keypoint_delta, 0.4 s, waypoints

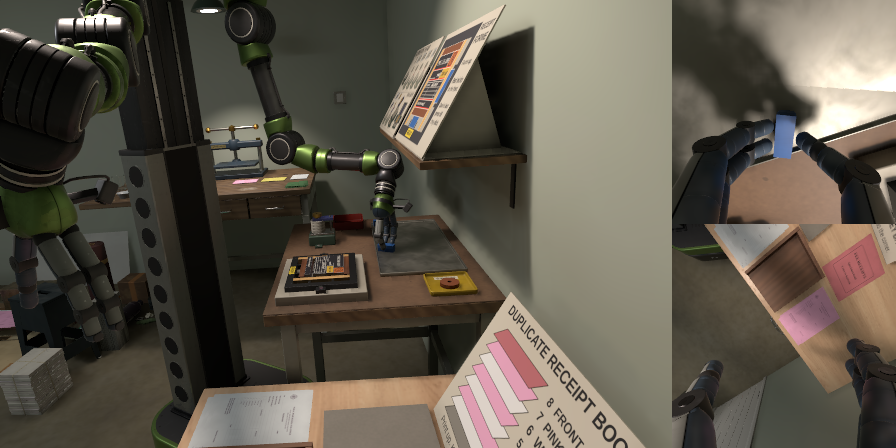R -312 200 424, 0 100 0, 86 0 -50, 126, tips 0 -75 146, 12 74 147, -12 74 147. L 119 440 1240, 2 100 3, -48 4 -87, 23, tips 0 21 145, 12 -19 146, -12 -19 147. Base. Camera 473, -2 29 96, 100 7 0

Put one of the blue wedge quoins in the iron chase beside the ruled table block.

R500500500 L500500500510499520489501481t500490497i500509498m500511498 B500500500
